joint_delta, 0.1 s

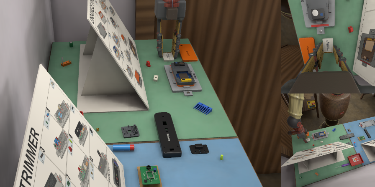R joints 60 33 34 76 0 36 -137, 343 -541 824, 0 1 -100, 97 -23 -1, 33. Torso joints 250. Base. Camera 839 571 1418, -29 -80 -53, -94 33 2

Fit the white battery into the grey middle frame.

R500489498506500507500493 B500500500
